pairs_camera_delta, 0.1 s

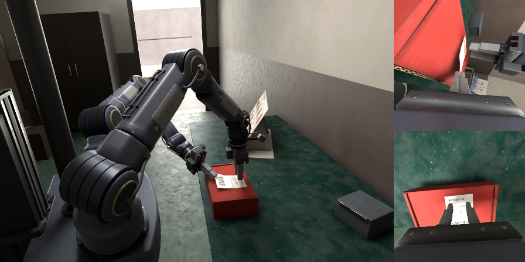R 161 165 939, 9 92 37, 10 36 -93, 30. L 65 173 963, 69 55 -48, 21 -78 -59, 0. Base. Camera 622, -6 -93 -37

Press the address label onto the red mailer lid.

R: position x=+1 y=+17 z=+7 rotation rx=+0.1 ry=+0.0 rz=-0.1 | L: position x=+1 y=+0 z=+0 rotation rx=+0.0 ry=+0.0 rz=+0.0
